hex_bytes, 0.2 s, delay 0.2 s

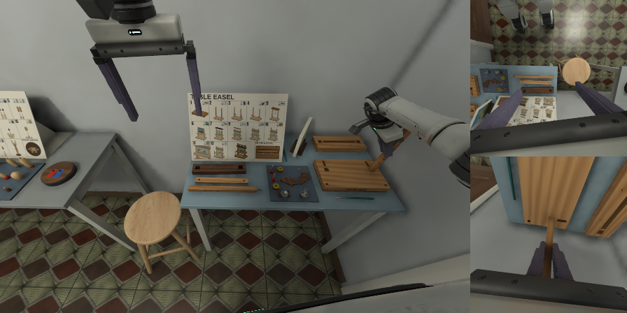R 575 491 469, 57 82 -1, 2 0 100, 17. L -151 223 335, 0 100 0, -99 0 -15, 128. Base. Head -8 48. Camera 1359, 0 74 67, 100 0 0

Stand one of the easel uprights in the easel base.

8207FE81F7FC7FE805C37800800800800800800000800800800800800
